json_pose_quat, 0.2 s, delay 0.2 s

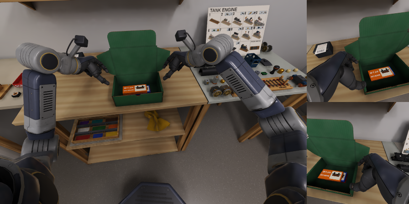R 576 -19 968, -3 58 -82, 100 4 -1, 44, tips 15 6 124, 15 87 125, 6 43 74, -10 40 66, -21 39 60. L 530 233 968, 17 -49 -85, -95 -31 -1, 45, tips 15 -6 124, 15 -87 125, 6 -44 74, -10 -40 66, -22 -39 60. Base. Camera 110 5 1312, 64 4 -77, 6 -100 0
{"right": {"position": [0.576, -0.019, 0.968], "rotation": [0.221, -0.660, -0.688, -0.208], "gripper": 0.044, "thumb": [0.015, 0.006, 0.124], "index": [0.015, 0.087, 0.125], "middle": [0.006, 0.043, 0.074], "ring": [-0.010, 0.040, 0.066], "little": [-0.021, 0.039, 0.060]}, "left": {"position": [0.530, 0.233, 0.968], "rotation": [0.155, 0.779, -0.566, 0.221], "gripper": 0.045, "thumb": [0.015, -0.006, 0.124], "index": [0.015, -0.087, 0.125], "middle": [0.006, -0.044, 0.074], "ring": [-0.010, -0.040, 0.066], "little": [-0.022, -0.039, 0.060]}, "base": [0.000, 0.000, 0.000]}

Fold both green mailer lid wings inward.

{"right": {"position": [0.576, -0.020, 0.968], "rotation": [0.220, -0.660, -0.688, -0.208], "thumb": [0.015, 0.006, 0.125], "index": [0.015, 0.086, 0.125]}, "left": {"position": [0.529, 0.240, 0.969], "rotation": [0.175, 0.773, -0.559, 0.245], "thumb": [0.015, -0.005, 0.124], "middle": [0.006, -0.043, 0.074], "little": [-0.022, -0.039, 0.059]}}
